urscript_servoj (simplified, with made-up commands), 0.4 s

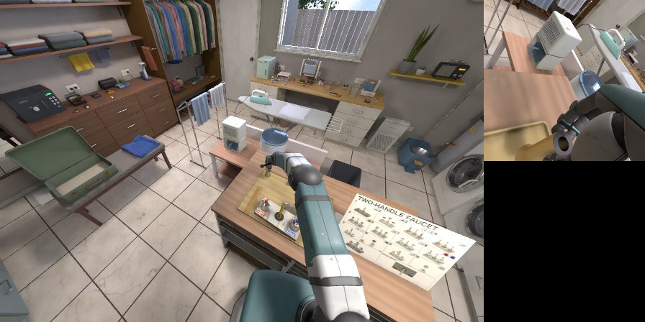R joints -19 72 58 13 -4, 758 261 134, 2 -4 -100, 92 39 0, 22, tips 16 27 124, 24 65 126, 6 65 125. Torso joints 847. Base. Camera 17 199 941, 66 22 -72, 32 -95 0
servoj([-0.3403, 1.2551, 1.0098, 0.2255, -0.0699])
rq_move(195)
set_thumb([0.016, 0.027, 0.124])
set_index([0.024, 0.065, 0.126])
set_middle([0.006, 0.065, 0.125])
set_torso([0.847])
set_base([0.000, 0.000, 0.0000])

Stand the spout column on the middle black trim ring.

servoj([-0.3239, 0.9167, 1.5560, 0.0243, -0.0735])
rq_move(235)
set_thumb([0.017, 0.046, 0.119])
set_index([0.022, 0.055, 0.123])
set_middle([0.006, 0.055, 0.122])
set_base([0.000, 0.000, -0.0001])
